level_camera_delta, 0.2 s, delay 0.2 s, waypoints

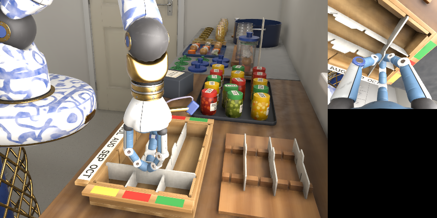R -31 359 562, -1 100 1, -25 1 -97, 0, tips 0 -10 146, 6 4 146, -6 4 146. Base. Camera 427, 0 39 92, 100 0 0

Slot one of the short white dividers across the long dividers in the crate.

R501509500500500499500t500513493i485490490m514491490 B501500500
